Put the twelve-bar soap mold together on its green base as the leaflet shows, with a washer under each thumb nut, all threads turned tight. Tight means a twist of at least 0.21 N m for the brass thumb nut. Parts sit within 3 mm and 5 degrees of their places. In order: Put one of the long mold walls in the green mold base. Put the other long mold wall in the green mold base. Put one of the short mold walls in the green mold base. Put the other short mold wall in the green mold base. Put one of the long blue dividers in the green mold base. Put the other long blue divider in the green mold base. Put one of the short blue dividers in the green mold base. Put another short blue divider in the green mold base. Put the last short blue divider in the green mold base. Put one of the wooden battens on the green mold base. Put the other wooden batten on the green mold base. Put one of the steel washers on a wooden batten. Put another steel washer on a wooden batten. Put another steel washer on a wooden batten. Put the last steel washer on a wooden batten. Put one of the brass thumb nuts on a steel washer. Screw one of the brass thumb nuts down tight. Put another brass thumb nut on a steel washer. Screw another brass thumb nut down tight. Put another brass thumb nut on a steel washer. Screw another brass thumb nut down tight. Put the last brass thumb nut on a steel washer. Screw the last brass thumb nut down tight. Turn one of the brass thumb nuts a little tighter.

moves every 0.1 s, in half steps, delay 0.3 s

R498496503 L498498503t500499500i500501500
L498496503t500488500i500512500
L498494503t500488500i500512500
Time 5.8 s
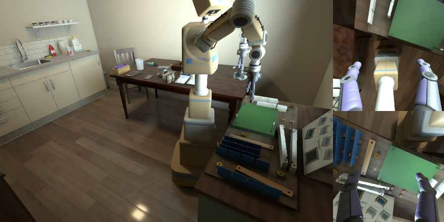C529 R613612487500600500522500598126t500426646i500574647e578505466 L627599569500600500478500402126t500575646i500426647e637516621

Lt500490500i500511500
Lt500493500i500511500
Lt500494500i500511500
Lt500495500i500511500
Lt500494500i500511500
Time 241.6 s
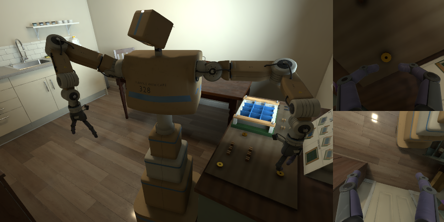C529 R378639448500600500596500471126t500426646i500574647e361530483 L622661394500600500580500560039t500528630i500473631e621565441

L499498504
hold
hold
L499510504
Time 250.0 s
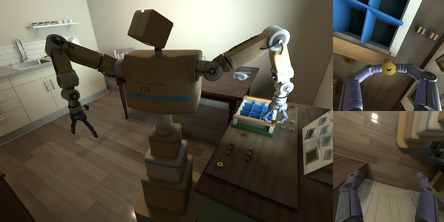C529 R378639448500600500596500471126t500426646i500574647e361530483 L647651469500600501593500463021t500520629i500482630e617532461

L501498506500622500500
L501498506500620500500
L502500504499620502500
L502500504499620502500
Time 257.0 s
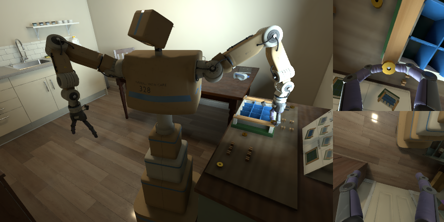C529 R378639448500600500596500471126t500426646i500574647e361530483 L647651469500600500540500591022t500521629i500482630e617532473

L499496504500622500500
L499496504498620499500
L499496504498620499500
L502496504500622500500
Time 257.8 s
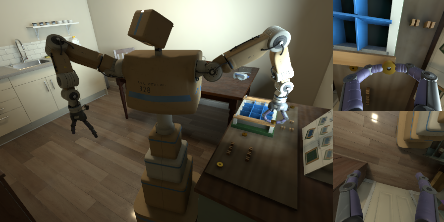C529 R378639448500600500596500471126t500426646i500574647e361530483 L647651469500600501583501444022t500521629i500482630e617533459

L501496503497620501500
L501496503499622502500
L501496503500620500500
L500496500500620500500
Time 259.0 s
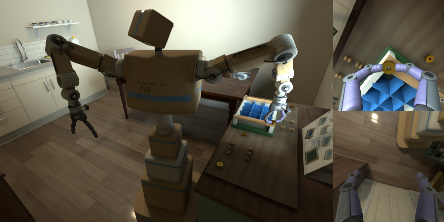C529 R378639448500600500596500471126t500426646i500574647e361530483 L647651469500600501400500498022t500521629i500482630e617540444

Lt500497499i500507497
L498496503500498500500t500499499i500503499
L498498503500490500500t500501500i500500499
L498498503500450500500t500503500i500498500
L499498502498408499500t500505500i500496499
L499496502498386499500t500505500i500493500
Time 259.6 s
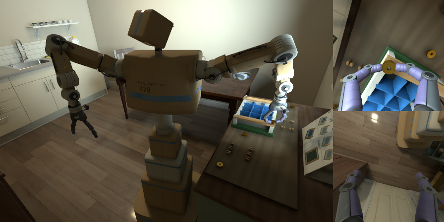C529 R378639448500600500596500471126t500426646i500574647e361530483 L647651469500600501400500498025t500522630i500481631e617540444

L498496503500382500500t500502500
L498498503500382500500i500497500
L499498502501378498500e498482528
L499498502501380498500
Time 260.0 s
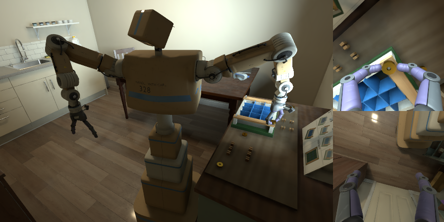C529 R378639448500600500596500471126t500426646i500574647e361530483 L647651469500600500421500438035t500527630i500475630e617538448

L499496502500378500500
L499496504500378500500
L499496502500380500500
L499498502500382500500
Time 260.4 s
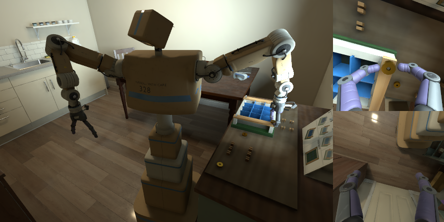C529 R378639448500600500596500471126t500426646i500574647e361530483 L647651469500600500498500400036t500527630i500474630e617535454

L499498502501380498500
L499496502501380498500
L499496502500378500500
L499498502500380500500
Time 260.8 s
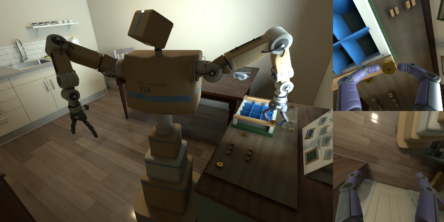C529 R378639448500600500596500471126t500426646i500574647e361530483 L647651469500600500575500434036t500527630i500474630e617533459

L499498502500380500500
L499498502501380498500
L501496503501380498500
L499498502500378500500
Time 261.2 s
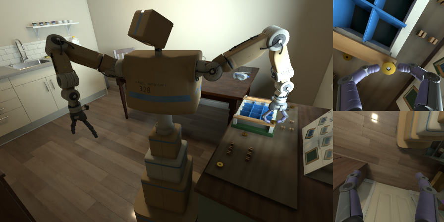C529 R378639448500600500596500471126t500426646i500574647e361530483 L647651469500600500599500516036t500527630i500474630e617532466

L499498502498380499500
L499498502498382499500
L501496503500380500500
L498496503500380500500
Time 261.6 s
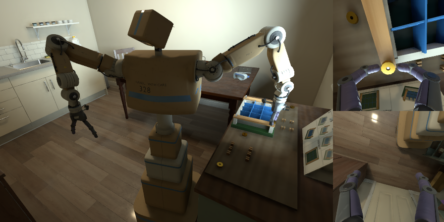C529 R378639448500600500596500471126t500426646i500574647e361530483 L647651469500600500550500586036t500527630i500474630e617532473

L499498502500380500500
L499498502500380500500
L501498503500380500500
L501496503500378500500
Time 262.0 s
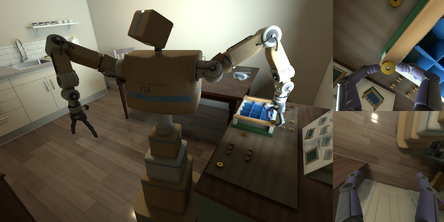C529 R378639448500600500596500471126t500426646i500574647e361530483 L647651469500600500466500594036t500527630i500474630e616533480

L499498502500386500500
L499498502501426498500
hold
L499496502500496500500
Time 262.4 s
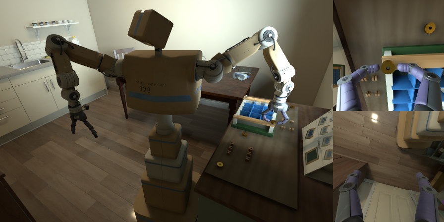C529 R378639448500600500596500471126t500426646i500574647e361530483 L647651469500600500406500535036t500527630i500474630e616537487

hold
hold
Lt500494500i500505500
hold
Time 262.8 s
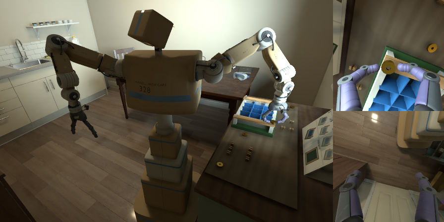C529 R378639448500600500596500471126t500426646i500574647e361530483 L647651469500600500401500513036t500527630i500474630e616537488

hold
L499498502t500502500i500505500
Lt500501499i500503499
Lt500495497i500510495
Lt500490495i500517491
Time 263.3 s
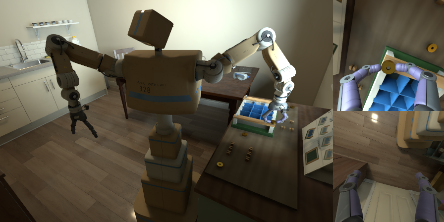C529 R378639448500600500596500471126t500426646i500574647e361530483 L647651469500600500401500514028t500524630i500479631e616537488

Lt500489495i500518490
L497496501500508500500t500488495i500519490
L497496501500550500500t500489496i500516492
L499496502500594500500t500494498i500511496
L499496502500616500500t500494498
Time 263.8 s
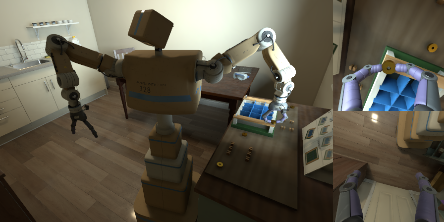C529 R378639448500600500596500471126t500426646i500574647e361530483 L647651469500600501401500515023t500521629i500481629e616537487

L499498502500620500500t500492497i500514494
L497498501499622502500t500491496i500516492
L498498503499620502500t500489495i500518491
L498498503500622500500t500488494i500519489
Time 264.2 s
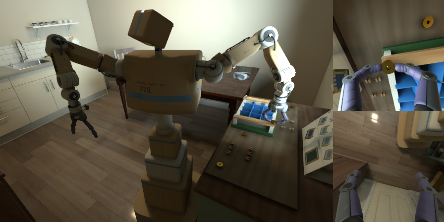C529 R378639448500600500596500471126t500426646i500574647e361530483 L647651469500600501440500580024t500521629i500480630e616534482

L498498503500620500500
L498498503500620500500
L498496503500624500500i500519490
L498496503500622500500
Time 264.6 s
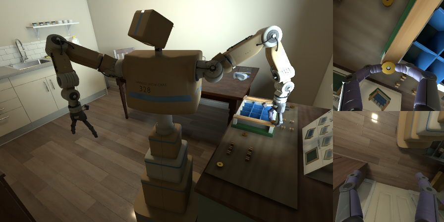C529 R378639448500600500596500471126t500426646i500574647e361530483 L647651469500600501522500598023t500521629i500481630e617532475

L499498504500622500500e503500461
L499498504500622500500
L499496504500622500500
L499496504500620500500
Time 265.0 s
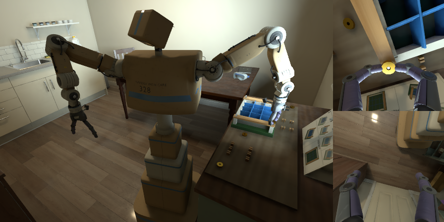C529 R378639448500600500596500471126t500426646i500574647e361530483 L647651469500600501590500545023t500520629i500481630e617532468

L499498504499622502500
L499498504499618502500
L501496503500622500500
L501496503498622499500
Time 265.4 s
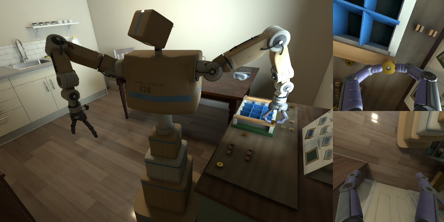C529 R378639448500600500596500471126t500426646i500574647e361530483 L647651469500600501591500459023t500520629i500481630e617532461

L501498503498620499500
L501498503500622500500
L501496503500620500500
L501498503499622502500
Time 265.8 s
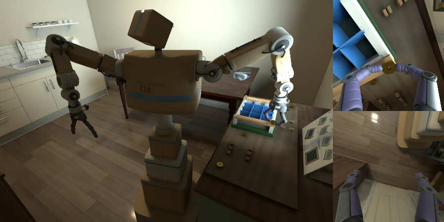C529 R378639448500600500596500471126t500426646i500574647e361530483 L647651469500600500526500403023t500520629i500481630e617534454

L501498503500620500500
L501496503500622500500
L501498503500620500500
L501498503500620500500
